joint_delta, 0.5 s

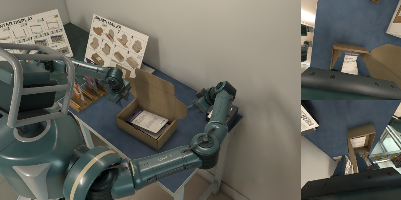R joints 88 36 -95 56 130 -73 -78, 601 -185 230, 1 63 -78, -100 0 -1, 29. L joints 83 33 -97 97 71 -80 -22, 504 139 137, 20 8 -98, 98 1 20, 36. Torso joints 452. Base. Camera -162 -605 1158, 53 45 -72, 62 -79 -4

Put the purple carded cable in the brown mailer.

R506500491500507502498500 L613502425380511337326490 T499 B500500500
